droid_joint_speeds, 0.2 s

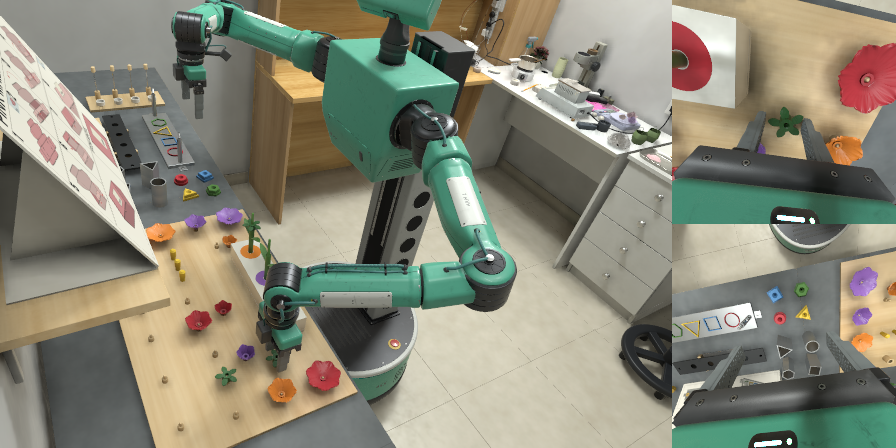R joints 95 57 -80 118 -81 102 -117, 496 -264 267, 0 0 -100, 2 100 0, 110. L joints 70 68 -84 100 80 -79 32, 546 438 36, 0 0 -100, 1 100 0, 48. Torso joints 613. Base. Camera 880 1002 922, -47 -63 -62, -86 50 15

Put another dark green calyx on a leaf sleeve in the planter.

[0.00, 0.00, 0.00, 0.00, 0.00, 0.00, 0.00, 0.00, 0.00, 0.00, 0.00, 0.00, 0.00, 0.00, 0.00, 0.63, 0.000, 0.000, 0.000, 0.00]
